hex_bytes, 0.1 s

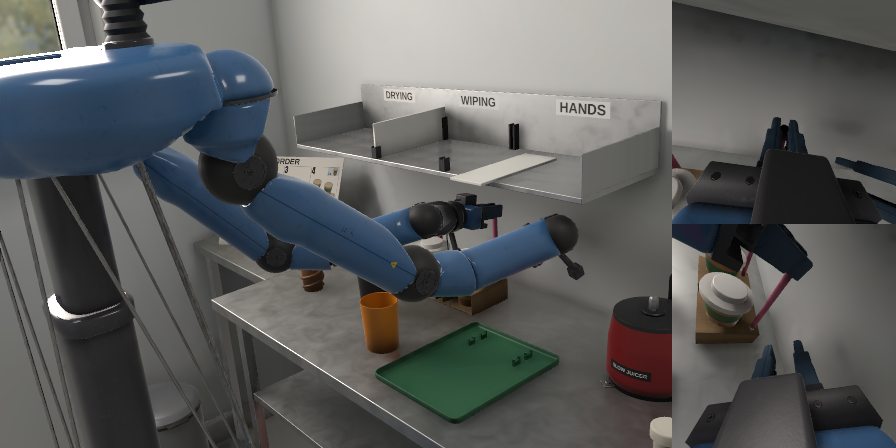R 373 560 1398, 0 45 89, 66 -67 34, 28. L 317 498 1492, 79 16 59, 60 0 -80, 11. Base. Camera 724, -3 31 95, 99 10 0

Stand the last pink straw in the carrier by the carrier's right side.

800800800800800800B437E9800809800800800EA5800800800
